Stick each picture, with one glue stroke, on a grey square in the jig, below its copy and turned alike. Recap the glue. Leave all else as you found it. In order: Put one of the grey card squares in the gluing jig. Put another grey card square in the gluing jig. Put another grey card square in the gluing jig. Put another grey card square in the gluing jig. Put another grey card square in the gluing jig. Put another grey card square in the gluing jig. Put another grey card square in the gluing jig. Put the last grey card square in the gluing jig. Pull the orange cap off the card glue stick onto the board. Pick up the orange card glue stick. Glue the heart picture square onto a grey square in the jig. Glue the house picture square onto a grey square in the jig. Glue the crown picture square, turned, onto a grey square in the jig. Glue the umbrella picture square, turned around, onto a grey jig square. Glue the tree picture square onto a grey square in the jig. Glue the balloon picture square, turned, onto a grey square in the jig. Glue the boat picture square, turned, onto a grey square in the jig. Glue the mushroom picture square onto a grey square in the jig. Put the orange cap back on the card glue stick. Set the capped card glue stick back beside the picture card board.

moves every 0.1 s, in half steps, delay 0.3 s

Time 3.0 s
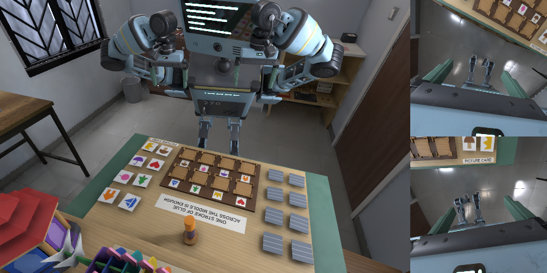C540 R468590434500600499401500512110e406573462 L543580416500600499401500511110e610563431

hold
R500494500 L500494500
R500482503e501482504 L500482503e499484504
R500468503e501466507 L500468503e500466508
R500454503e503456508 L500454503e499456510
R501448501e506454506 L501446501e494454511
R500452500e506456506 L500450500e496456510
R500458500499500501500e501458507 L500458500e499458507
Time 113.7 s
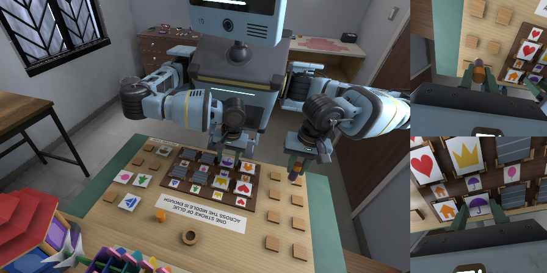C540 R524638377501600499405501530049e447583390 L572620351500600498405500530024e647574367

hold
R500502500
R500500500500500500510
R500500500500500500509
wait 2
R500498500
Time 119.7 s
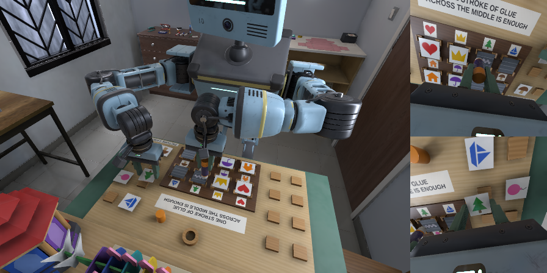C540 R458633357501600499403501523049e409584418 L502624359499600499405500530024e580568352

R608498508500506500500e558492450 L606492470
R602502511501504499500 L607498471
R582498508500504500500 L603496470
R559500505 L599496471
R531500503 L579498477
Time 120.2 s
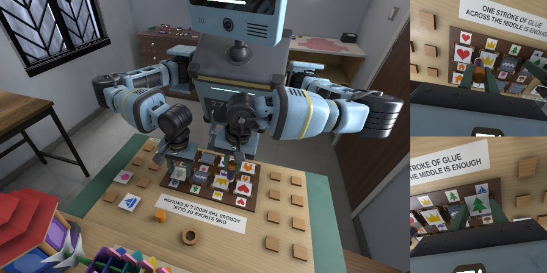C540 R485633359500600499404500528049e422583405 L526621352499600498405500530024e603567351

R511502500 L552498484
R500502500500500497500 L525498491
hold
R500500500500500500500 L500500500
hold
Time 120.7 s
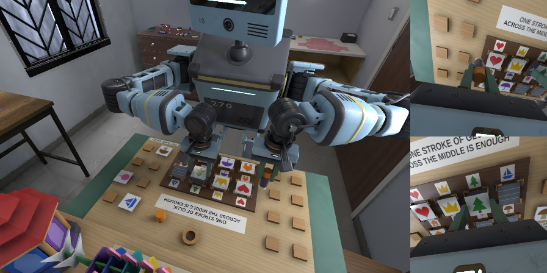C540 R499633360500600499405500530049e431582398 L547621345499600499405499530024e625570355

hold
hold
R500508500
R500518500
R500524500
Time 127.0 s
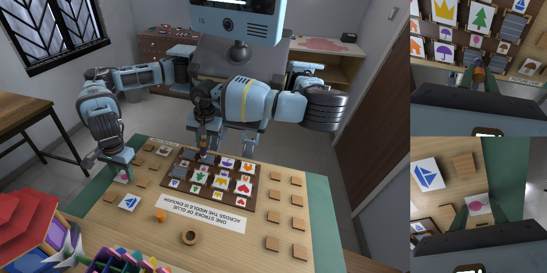C540 R432639360500600499405501531049e401587431 L501627385499600499405499530024e572566355

R521490507500512500500 L527500493
R537496511500522500500 L518488493e518484501
R554498517500534500500 L514474491e516478504
R574498525500546500500 L534472483
R589500529500554500500 L559482469
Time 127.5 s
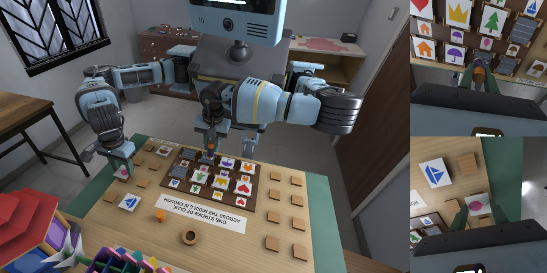C540 R434633360500600499406501534049e401585431 L507627383499600499405499530024e580566353

R599500531501560499500e518492470 L582490457
R603500532500564497500e525488463 L593496451
R606498535500566500500 L599496449
R605500536500566500500 L599496449
R606500535501566499500 L599496449
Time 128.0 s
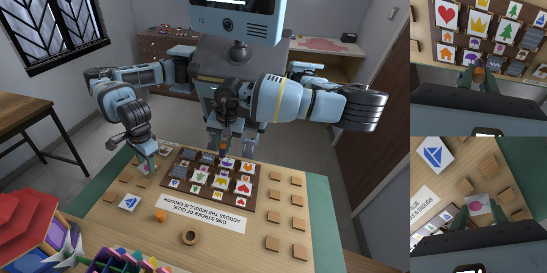C540 R452633366500600499425501567049e404584425 L518622377499600499405499530024e594564352

R605498533500566497500 L593496451
R603498532499566499500e559484443 L575496461e577506528
R601500532500564500500e563482445 L552498473e551502522
R588500531501556499500 L527498484
R569498524501546499500 L510500493
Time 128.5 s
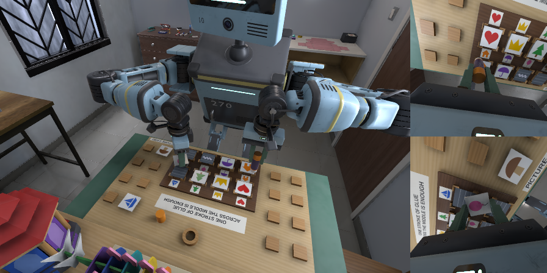C540 R481633375500600499477501597049e415582412 L544621363499600499405499530024e624568355

R543500514500530500500
R521502507500516500500
R507502501
hold
hold
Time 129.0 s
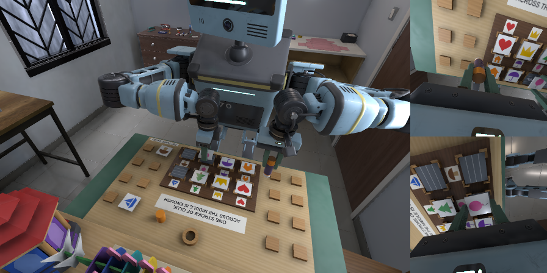C540 R505633382500600499527501596049e429579400 L553620357499600499405500530024e631569358

R500500500
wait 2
R500508500
R500518500
R500526500
R500526500
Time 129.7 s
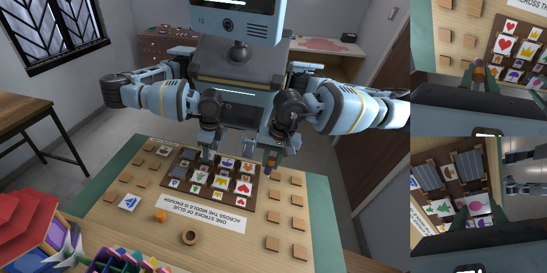C540 R506633382500600499530501595049e430579399 L553620357499600499405500530024e631569358

R499518501
R500510500
hold
hold
hold
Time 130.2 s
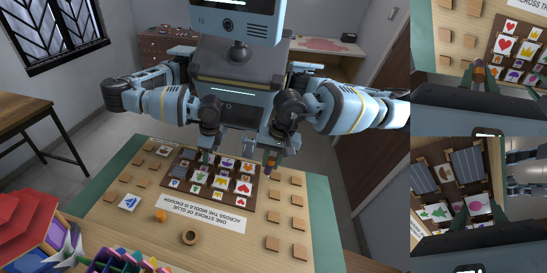C540 R506638382500600500530500595049e430582399 L553620357499600499405500530024e631569358

R500502500
R500500500500500500510
R500500500500500500509
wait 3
R499492499
R499484499
R497474497
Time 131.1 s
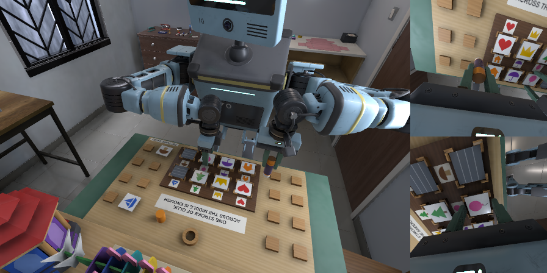C540 R506639382500600500530500595058e430582399 L553620357499600499405500530024e631569358

R489468492 L499500501
R465478473500502500500 L487500501
R440490452 L469500503
R423500438e458500531 L435502506
R415502433500502500500 L407504509
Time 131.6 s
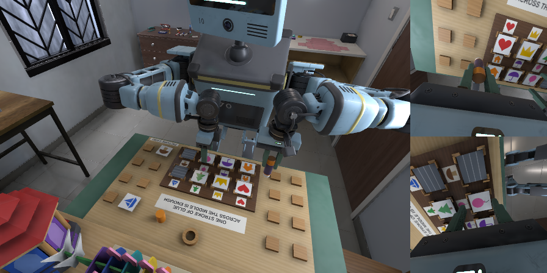C540 R504633381500600499530501595058e429580400 L553620357499600499405500530024e631569358

R412502430 L393504512
R412504430500502500500 L388504513
R413502431 L388504513e388490488
R413502431499502501500 L390504512e388492496
R413502431 L391502513e393496503
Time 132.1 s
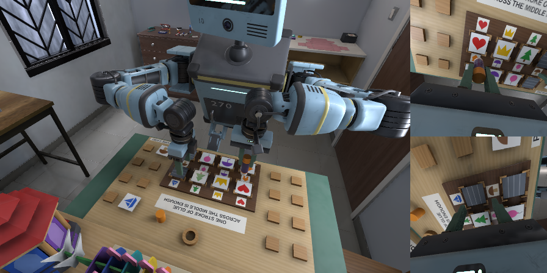C540 R482632364500600500532500595058e419580408 L532621360500600499405500530024e612567352

R413504431499502501500 L391504513e391500510
R415502433499504499500 L390504512
R420502435 L390504512499500501500
R436502448 L395502512
R455500461499500501500 L402502510
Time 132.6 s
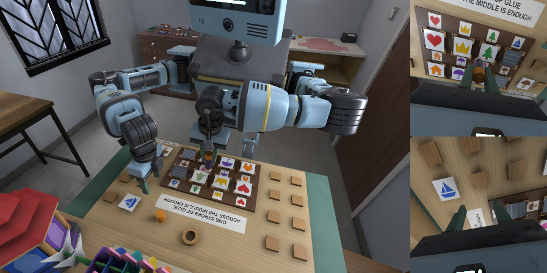C540 R458633346500600500533500594058e416582411 L502622364500600499405500530024e582566352

R476500479 L425502507e429506531
R491502492 L451502505e456500524
L475500500
R501500499
L499500499
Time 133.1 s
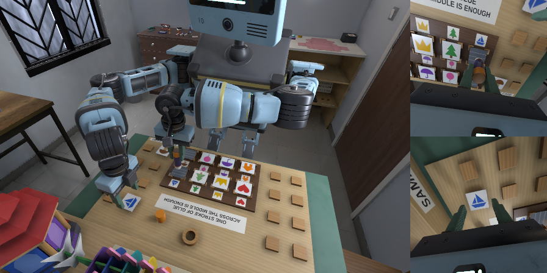C540 R445633336501600499534500594058e418583409 L479623368500600499405500530024e556569361

hold
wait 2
R500508500 L500506500
R500518500 L500512500
R500526500 L500516500
R500526500 L500516500
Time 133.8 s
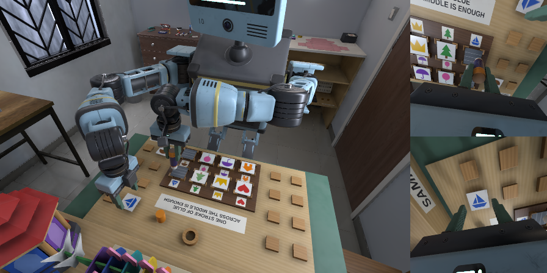C540 R445633335501600499534501594058e418583409 L475623368499600499405500530024e553569363

R500518500 L501512501
R500510500 L501506501
hold
L500504500
R500500500500500500489
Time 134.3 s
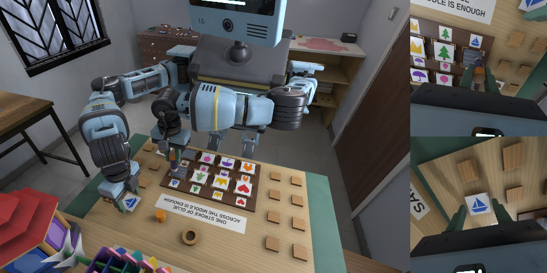C540 R445639335501600499534501594058e418586409 L475627368499600499405500530024e553571362

hold
hold
R499500499500502500496
hold
R500500500
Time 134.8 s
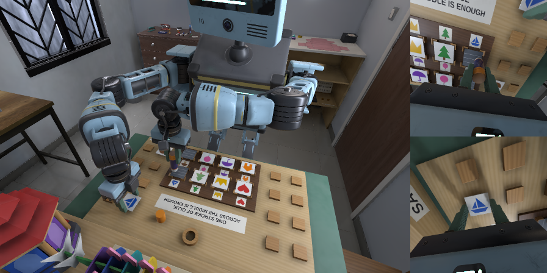C540 R445639335501600499534501594050e418586409 L475627368499600499404499530024e553571362

hold
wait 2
R500494500 L508504497
R500484500 L517504494
R501472499 L527504493
R501468499500498500500 L534504491
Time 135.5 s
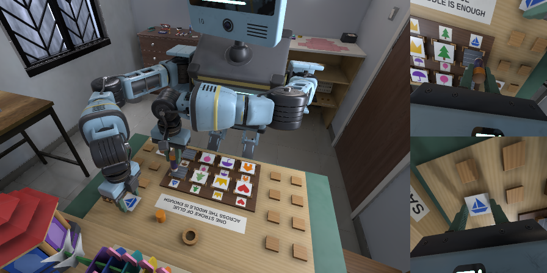C540 R445639335501600499535501594049e418586409 L475627368499600499404499530024e553571362

R504476501501494501500 L532504490
R507490507501490501500 L528500491
R513498513500480500500e494494506 L517488494
R520498520500472500500e493492507 L513474496
R531498528500460500500e492494509 L535472490
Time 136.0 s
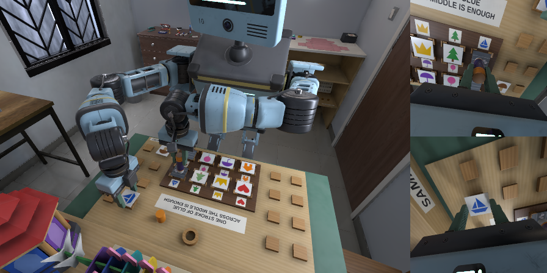C540 R445633336500600499533501594049e418583408 L482627366499600499405499530024e559570359

R541500535500448500500 L566482481
R548500539501438499500 L590490474e586486476
R554498545501430499500 L602494471e600486478
R557498551501426499500 L606496470
R558500552500422500500 L606496470
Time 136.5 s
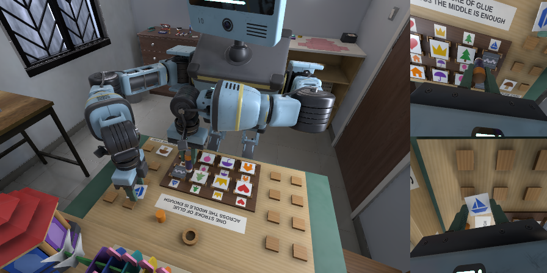C540 R451633341500600499508501600049e416582411 L489622364499600498405500530024e568568355

R558500552500422500500 L603494470
R558500552500422500500 L599496471
R557498551501424499500 L579498477e578500507
R553500546503430500500e507494493 L554498486
R540500537501446501500 L527498493
